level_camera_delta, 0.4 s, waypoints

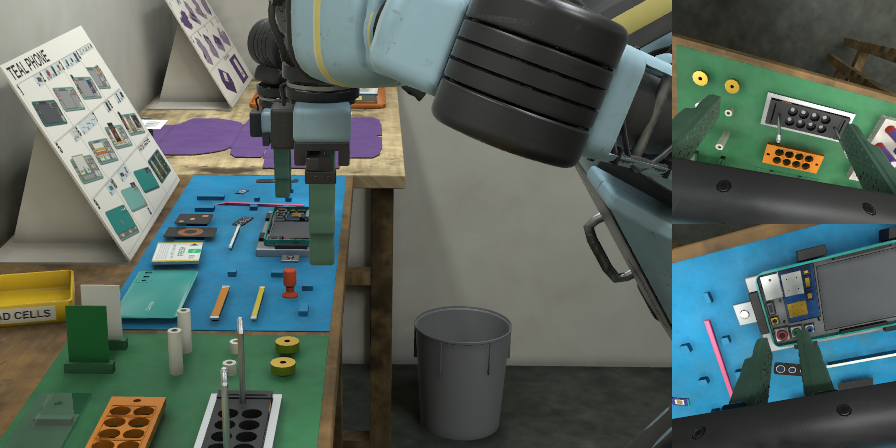R -79 421 1556, 1 100 0, -3 0 -100, 24. L -13 295 943, -1 100 1, 0 1 -100, 110. Base. Camera 477, 0 29 96, 100 0 0

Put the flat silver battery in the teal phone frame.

R495500494499500501540 L500500500 B500500500
